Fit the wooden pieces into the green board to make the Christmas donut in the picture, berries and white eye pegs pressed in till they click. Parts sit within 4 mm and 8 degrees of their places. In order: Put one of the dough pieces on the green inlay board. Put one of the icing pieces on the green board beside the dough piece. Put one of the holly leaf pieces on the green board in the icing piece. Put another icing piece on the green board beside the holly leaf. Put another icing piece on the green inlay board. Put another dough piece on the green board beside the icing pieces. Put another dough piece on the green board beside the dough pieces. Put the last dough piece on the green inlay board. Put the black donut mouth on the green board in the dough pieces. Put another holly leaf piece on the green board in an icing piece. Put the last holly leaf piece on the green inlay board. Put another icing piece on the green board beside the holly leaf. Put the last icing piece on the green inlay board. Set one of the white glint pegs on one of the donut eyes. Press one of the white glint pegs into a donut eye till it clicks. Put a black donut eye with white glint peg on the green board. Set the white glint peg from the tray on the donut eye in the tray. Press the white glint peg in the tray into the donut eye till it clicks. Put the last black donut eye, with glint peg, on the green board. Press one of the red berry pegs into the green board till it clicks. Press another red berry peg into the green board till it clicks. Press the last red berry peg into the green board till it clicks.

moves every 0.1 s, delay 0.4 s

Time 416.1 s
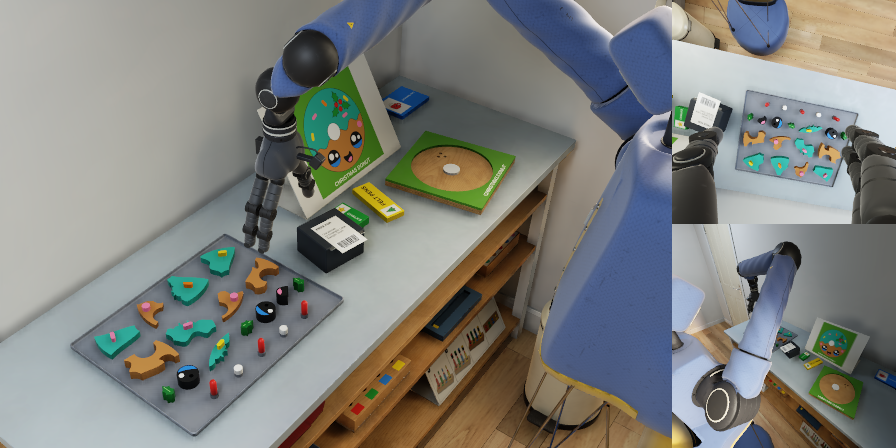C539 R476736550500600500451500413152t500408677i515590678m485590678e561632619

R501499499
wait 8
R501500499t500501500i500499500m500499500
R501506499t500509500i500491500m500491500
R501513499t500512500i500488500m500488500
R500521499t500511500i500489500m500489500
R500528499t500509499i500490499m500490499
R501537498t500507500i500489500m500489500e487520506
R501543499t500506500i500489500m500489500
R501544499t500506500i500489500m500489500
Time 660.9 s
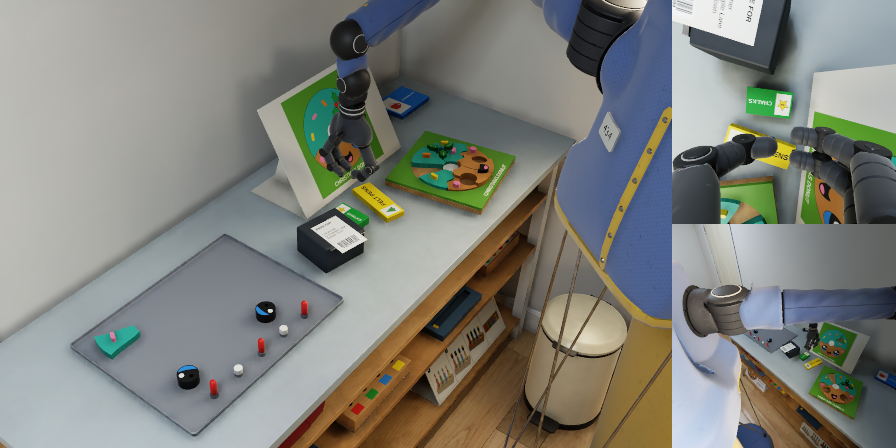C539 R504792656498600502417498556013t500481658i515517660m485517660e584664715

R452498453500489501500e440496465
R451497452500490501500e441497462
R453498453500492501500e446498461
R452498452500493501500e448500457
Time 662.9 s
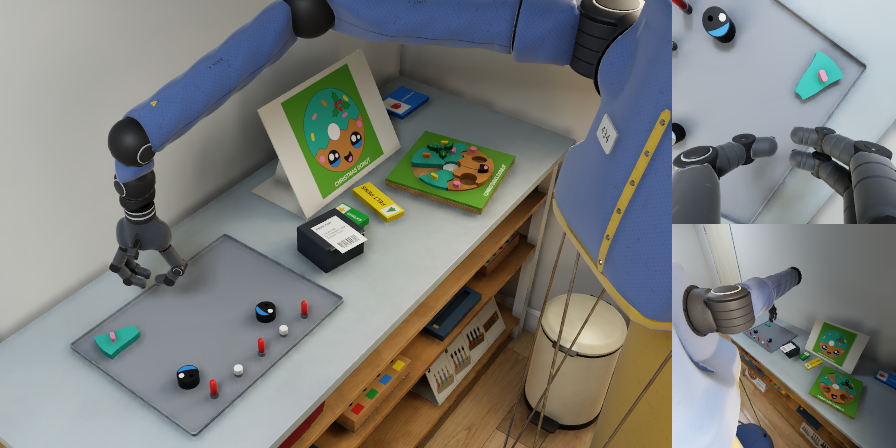C539 R400794558499600500401499513013t500481658i515517660m485517660e487666612

R488523488
R495519495
R499510499500500501500
hold
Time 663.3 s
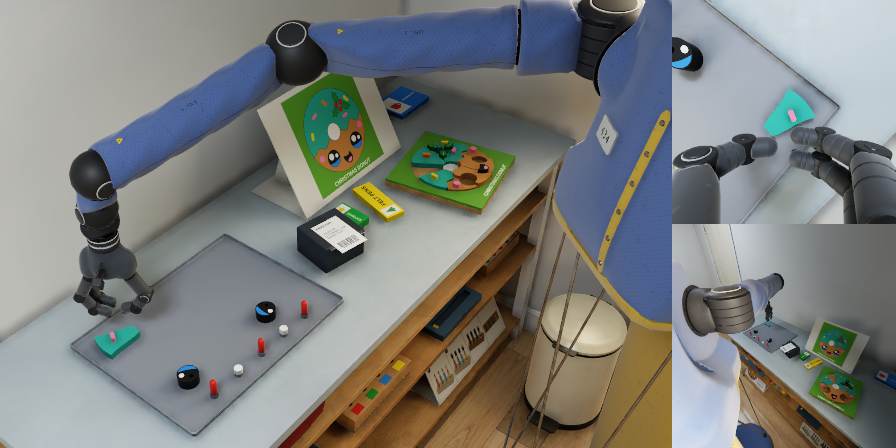C539 R387802546499600500400499508013t500481658i515517660m485517660e484677585

R503499501
hold
hold
hold
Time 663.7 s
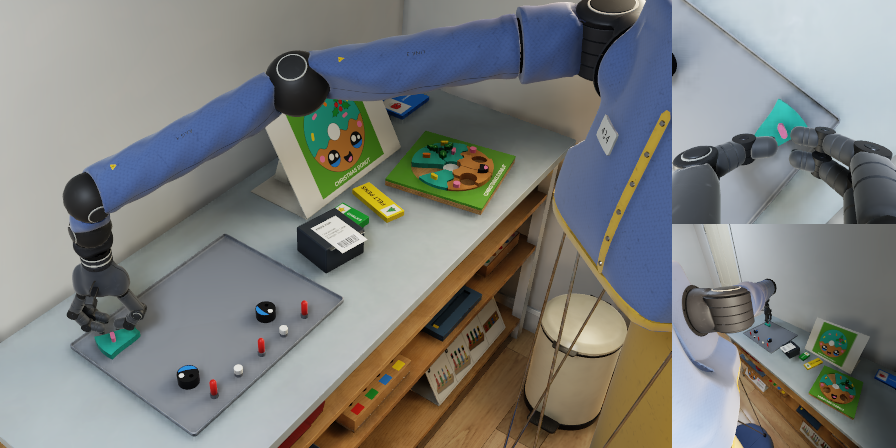C539 R384808544498600500400498508013t500481658i515517660m485517660e485682577

hold
hold
hold
hold
R504498500
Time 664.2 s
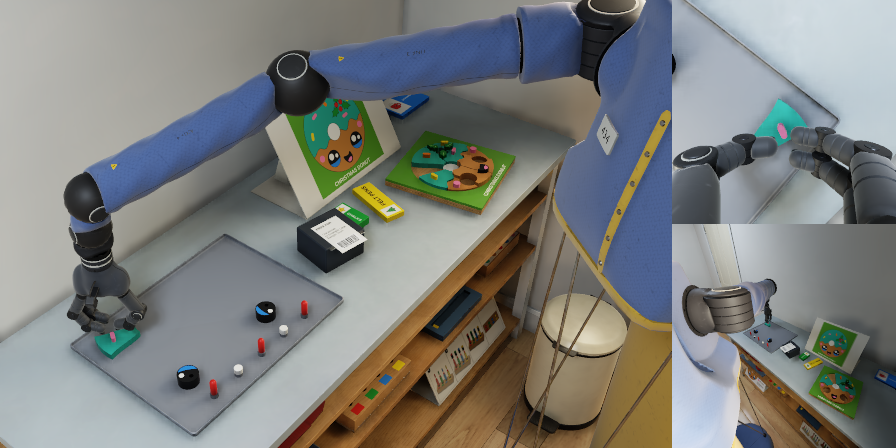C539 R384807544498600500400498508013t500481658i515517660m485517660e485682577

R506498501
R506498501
hold
hold
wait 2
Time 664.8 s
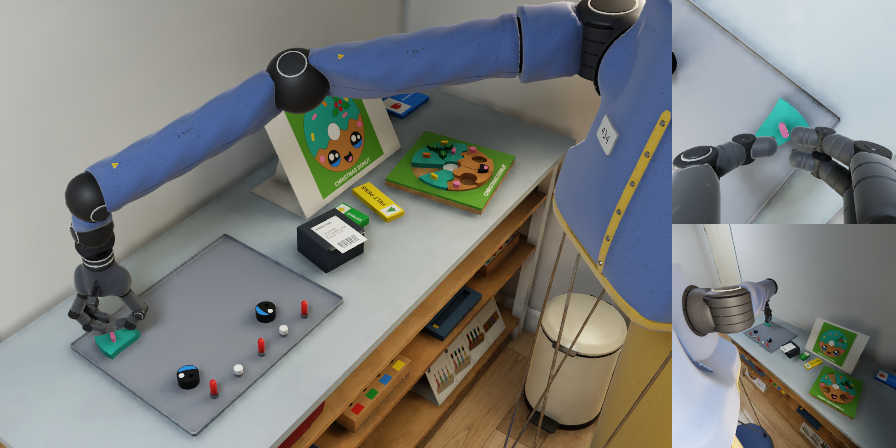C539 R385807545498600500400498508013t500481658i515517660m485517660e485682580

hold
hold
hold
hold
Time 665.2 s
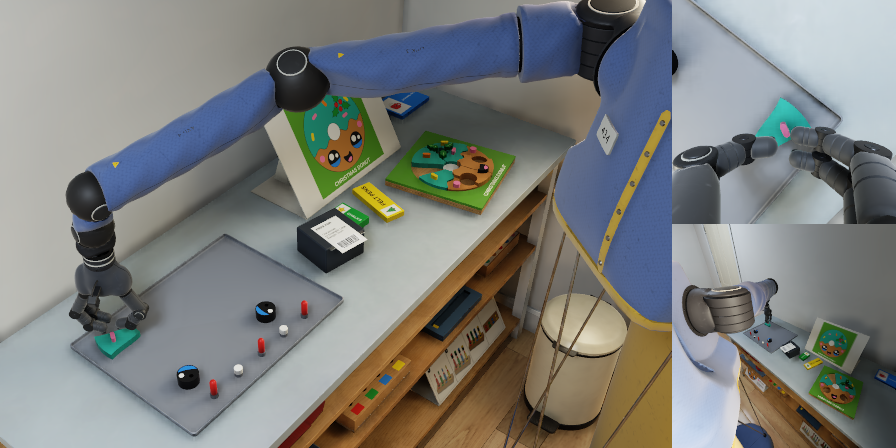C539 R385807544498600500400498508013t500481658i515517660m485517660e485682580

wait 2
R503503500
R502509499
R502511499
R502508499
R503507500
R504507500
hold
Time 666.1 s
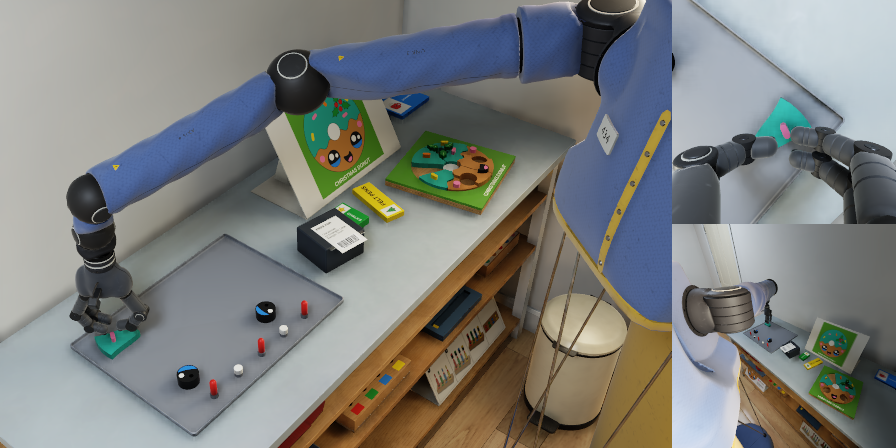C539 R385810544498600500400498508013t500481658i515517660m485517660e485685577

R503499500
Rt500504500i500496500m500495499
Rt500505500i500495500
Ri500495500m500495500
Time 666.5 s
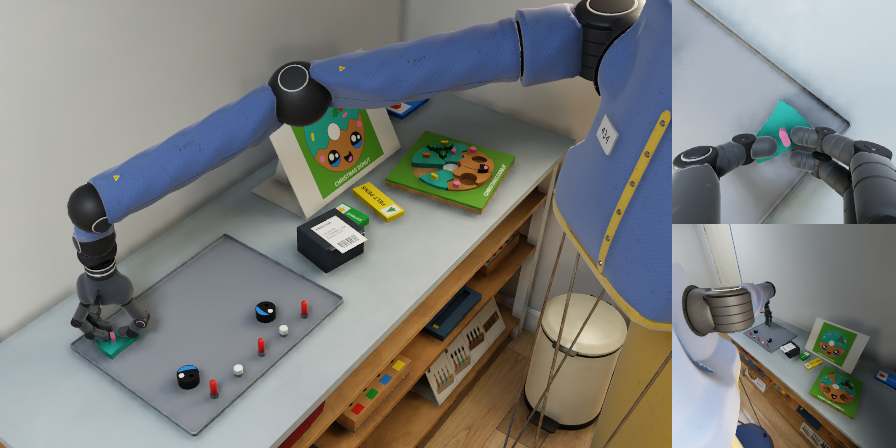C539 R385814544498600500400498508013t500481658i515517660m485517660e486687575

Rt500504500i500495500m500495500
Rt500503500i500495500m500495500
Rt500503500i500499500m500495500
Rt500500499i500499498m500500499
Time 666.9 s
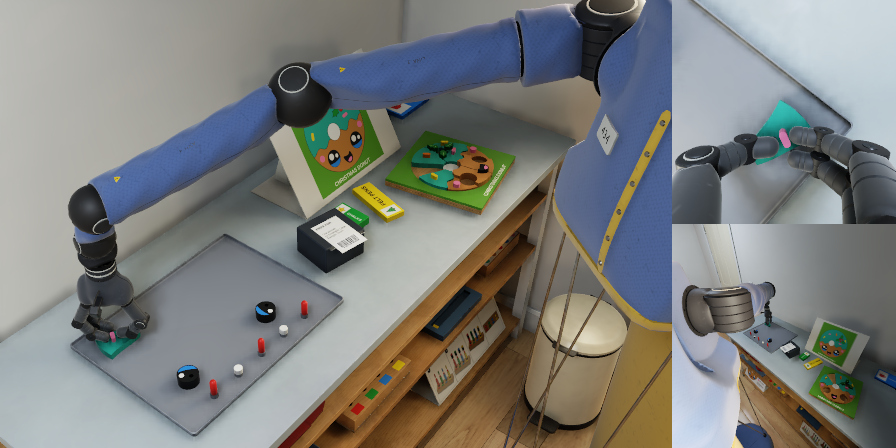C539 R385814544498600500400498508006t500485658i515513660m485513660e486687575

Rt500503497i500497497m500499498
Rt500505496i500494496m500498497
Ri500494497
Rm500497499
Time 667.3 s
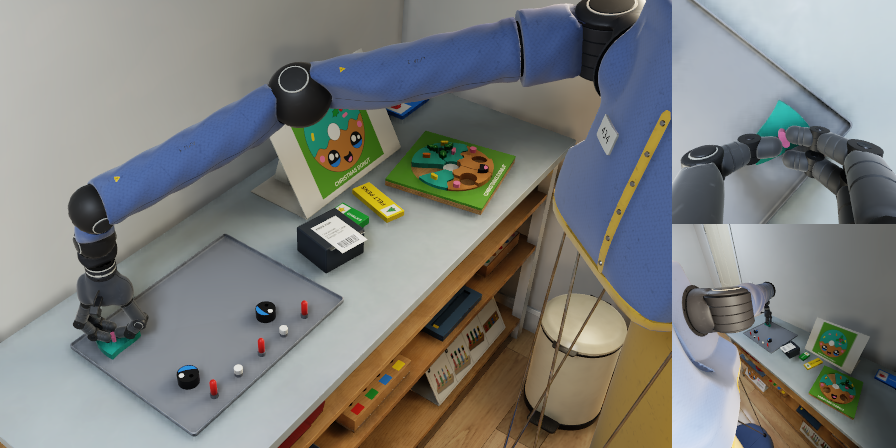C539 R385814544498600500400498508001t500487659i515511661m485508660e486687575

R503495500i500493497
R503491500t500506497
R503487500
R504486500
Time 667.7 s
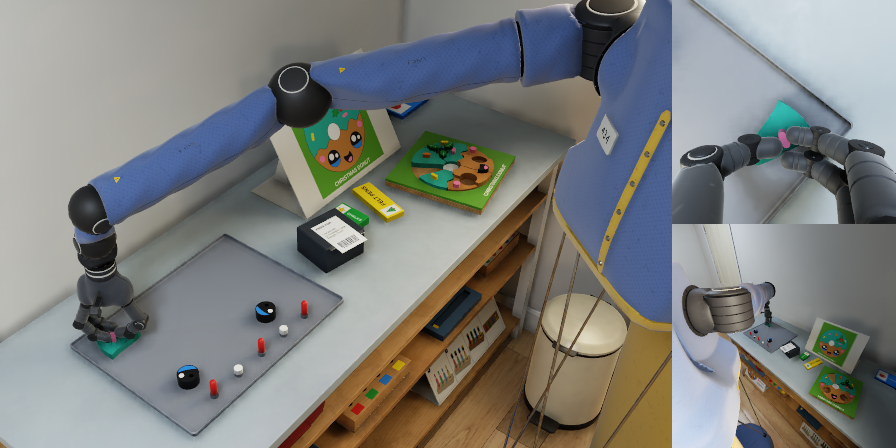C539 R385814544498600500400498508000t500487658i515512660m485507657e486687575

R504486501
R504487501
R503491501
R503496499500499500500
